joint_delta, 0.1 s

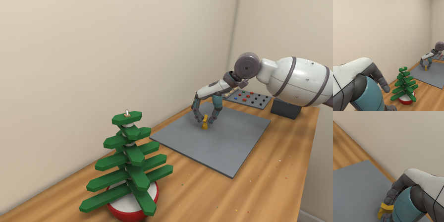R joints 91 51 -50 86 69 -65 0, 875 -340 56, 1 0 -100, 90 44 0, 21, tips 22 36 153, 29 79 154, 6 77 154. L joints 107 91 -56 126 110 -49 21, 585 302 323, 6 -48 -87, -91 32 -25, 19, tips 22 -30 153, 23 -85 154, 9 -55 93. Torso joints 360. Base. Camera 463 260 426, 66 -61 -43, -67 -74 2

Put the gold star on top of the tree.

R500500500500500500500492t500504500i500496500m500495500 B500500500
